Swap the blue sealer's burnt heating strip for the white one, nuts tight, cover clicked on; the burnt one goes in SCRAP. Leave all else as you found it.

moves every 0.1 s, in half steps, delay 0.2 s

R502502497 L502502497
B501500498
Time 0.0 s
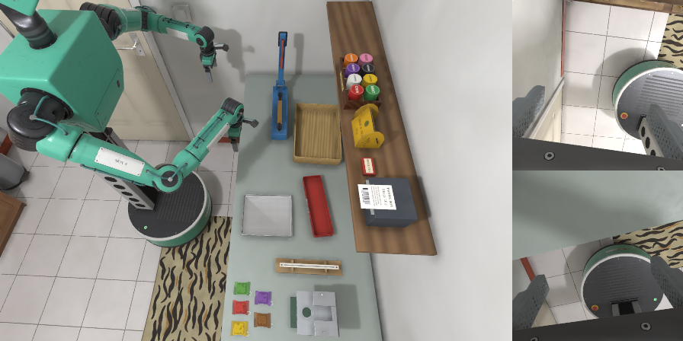C562 R469763428500600499489499401110e413714353 L432757534500600501489501401110e351703572

B504500491
B508499482
B512499472
B516498463
B520498455
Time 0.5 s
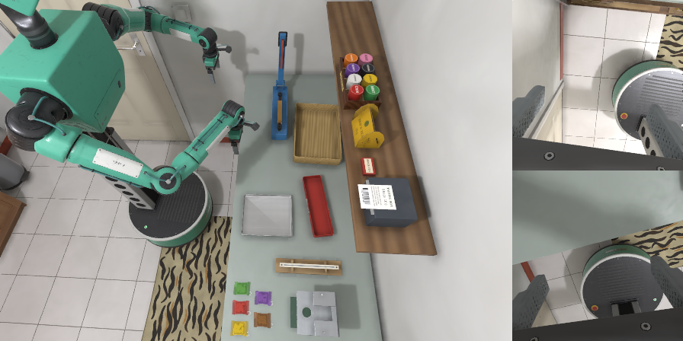C562 R471763420500600499484499401110e412714348 L440757528500600500484500401110e360703570

B524497448
B526497441
B529496433
B531496428
B533495424
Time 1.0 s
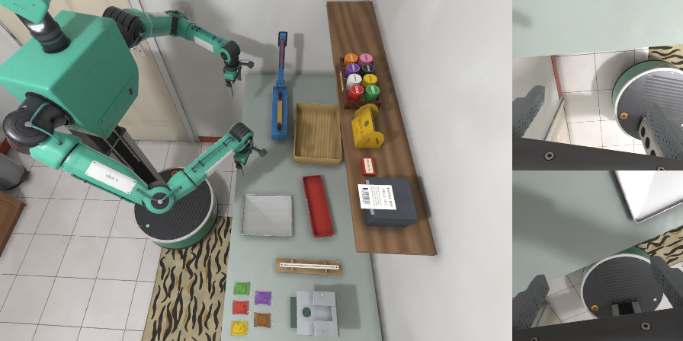C562 R480763388500600499465499407110e407714329 L471757500500600500465500406110e401703556

B535495420
B536494417
B537494416
B537494416
B537492414
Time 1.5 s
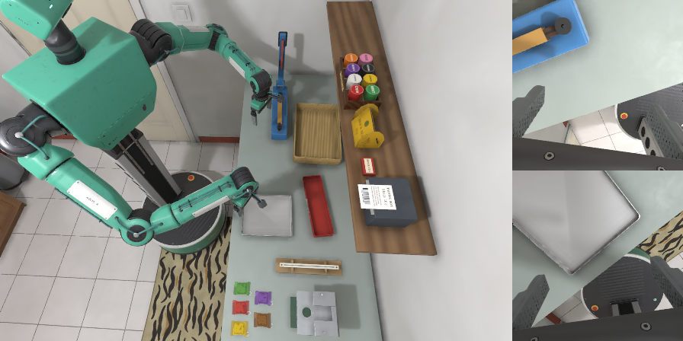C562 R479762339500600500439500421110e393714304 L503757449500600501439501420110e453703523

B537494418
B537497421
B534498426
B530496430
B527495435
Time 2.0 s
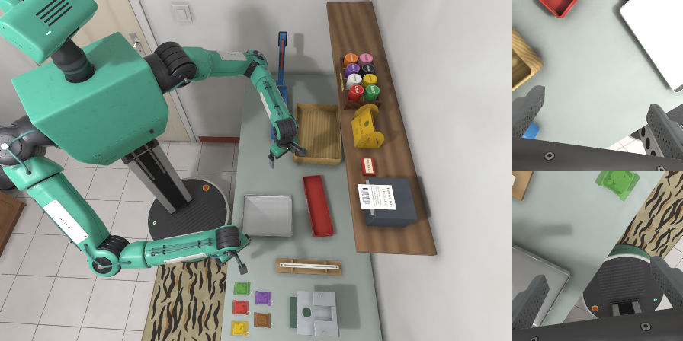C562 R466763290499600500418499442110e372714282 L521758388500600501419500442110e494703475

B524495442
B521497449
B518498456
B515498465
B511498475
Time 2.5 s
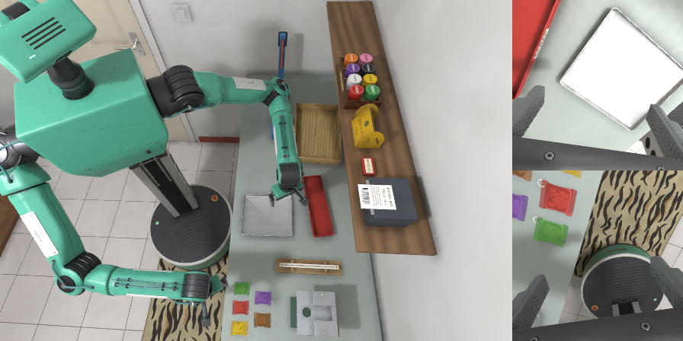C562 R446763261499600500408499460110e353714272 L520757345500600501408501460110e512703436

B507499484
B503500492
hold
hold
hold
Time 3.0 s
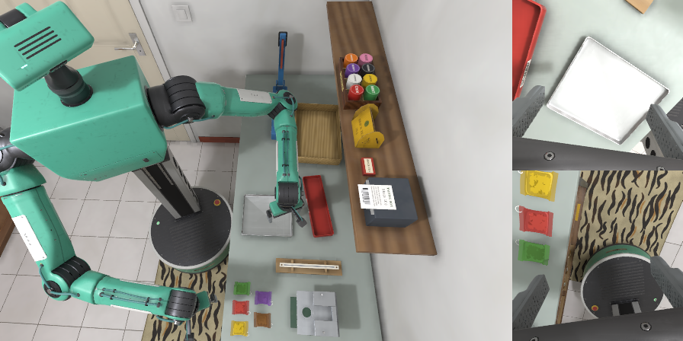C562 R440763254500600500406499465110e348714270 L519757334501600500406501465110e516703425

hold
hold
L500504520500486500460
L501508551500468500460
L500514586500450500460
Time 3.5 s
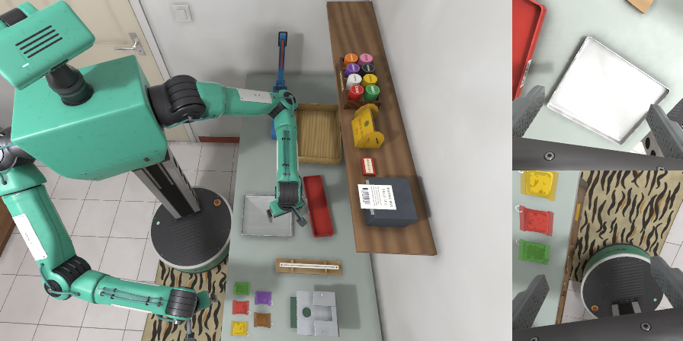C562 R440763254499600500406499465110e348714270 L519757336501600500408501462102e515703427

L499516610500436500466e409514609
L501518624500428500500
L500518626502424501500
L501518627503424500500
R500504497 L501520627503424500500
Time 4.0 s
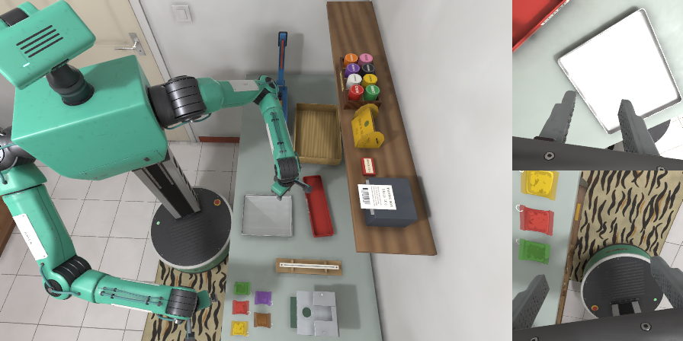C562 R440762254499600500406499465110e348714270 L519761365500600500443500418047e492706452

L501520627500424500500
L500520628500424500500
L503518628502424501500e371514530
L504518626502424501500e372532503
L501520624502424501500e388530492
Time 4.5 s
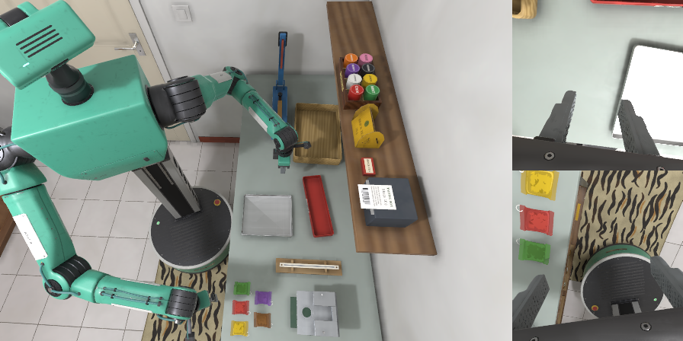C562 R440763254499600500406499465110e348714270 L520765400500600500509500400047e457709467

L498522624502424501500
L500520626502426501500
L501520627500426500500
L503520625501424498500
L503520625503424500500
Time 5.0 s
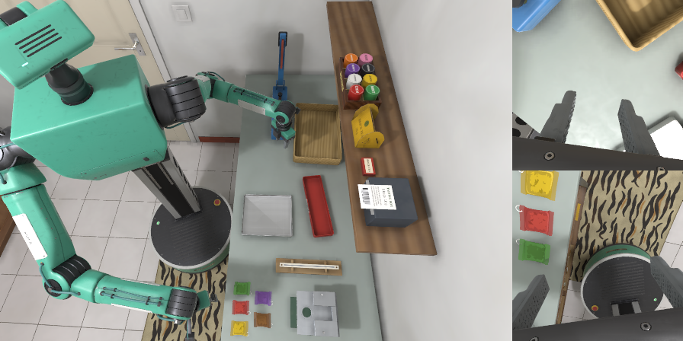C562 R440763254499600500406499465110e348714270 L521769434499600499570500429047e433714465

L502520622502426501500
L503518615500430500500
L502516592500442500500
L500512566500458500500
L501508531500478500500
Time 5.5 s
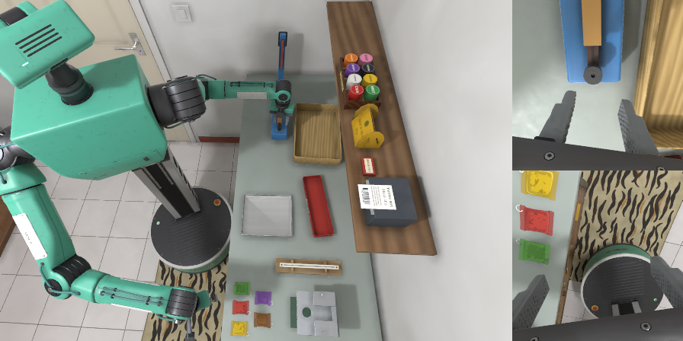C562 R440763254499600500406499465110e348714270 L521773466500600499599500485047e427716462

hold
hold
hold
hold
hold
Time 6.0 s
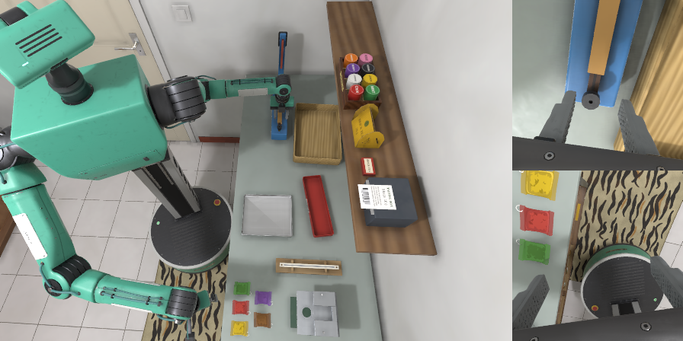C562 R440763254499600500406499465110e348714270 L522774471500600499600500495047e428717461

L499500494
L498500493
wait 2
L498502496
hold
L499502504
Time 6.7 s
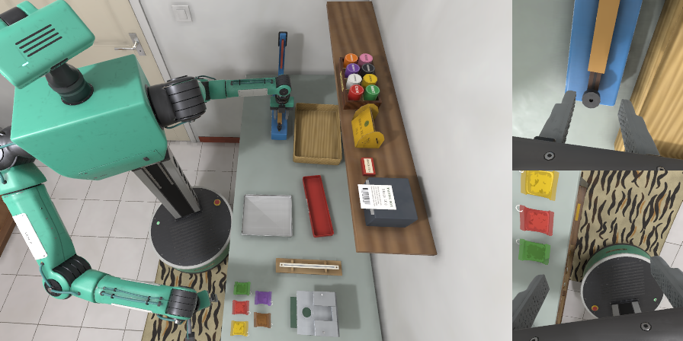C562 R440763254499600500406499465110e348714270 L521774470500600499600500495047e428717461

L499508522
L498516542503500500500
L499522560
L498524572
L499526570
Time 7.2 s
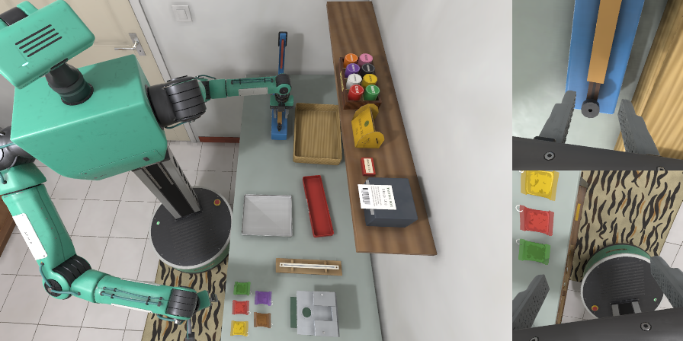C562 R440763254499600500406499465110e348714270 L521776477500600500600500495047e429716462

L497530560
L498530542
L497530523
L500532507
L497536500
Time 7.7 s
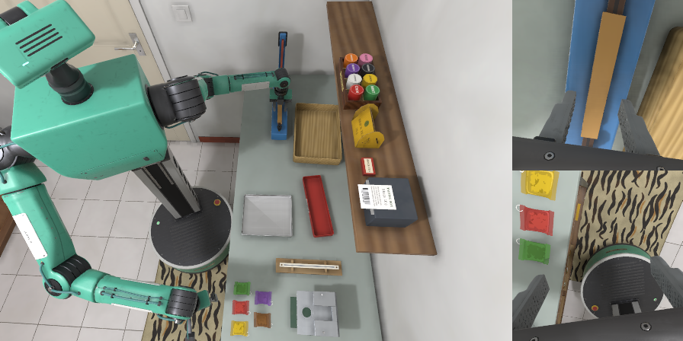C562 R440763254499600500406499465110e348714270 L521784492500600500600500495047e432715464

L498536499
L500530497
hold
hold
L497498498500500500460
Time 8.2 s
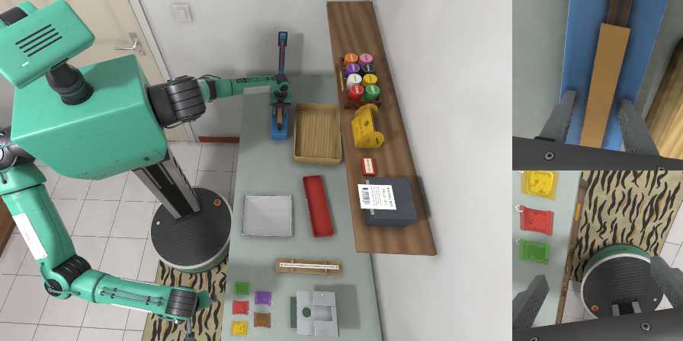C562 R440763254499600500406499465110e348714270 L521792493500600500600500495047e434717462

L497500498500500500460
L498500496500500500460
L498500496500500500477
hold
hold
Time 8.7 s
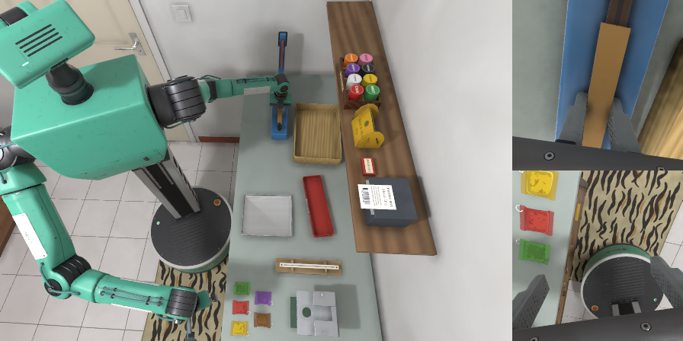C562 R440763254499600500406499465110e348714270 L521792493500600500600500495022e434717462

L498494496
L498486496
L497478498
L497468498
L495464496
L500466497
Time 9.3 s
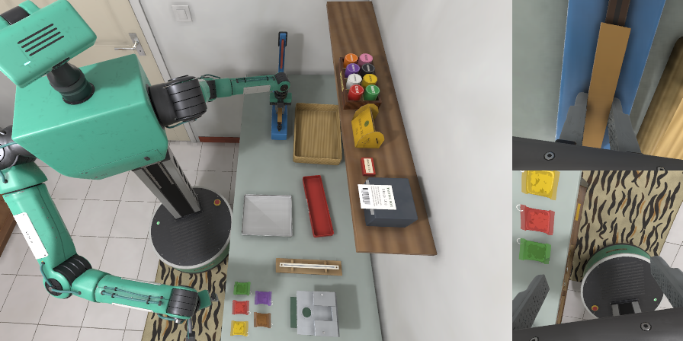C562 R440762254499600500406499465110e348714270 L521788493500600500600500495022e433716463

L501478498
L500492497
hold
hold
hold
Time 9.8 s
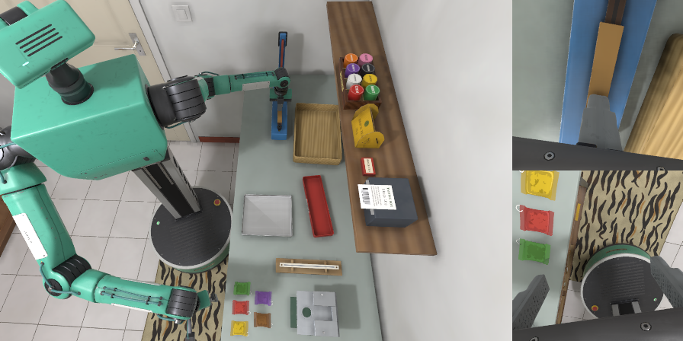C562 R440763254499600500406499465110e348714270 L521784493500600500600500495000e432714464

hold
L500500497500500500540
hold
hold
hold
L497502498
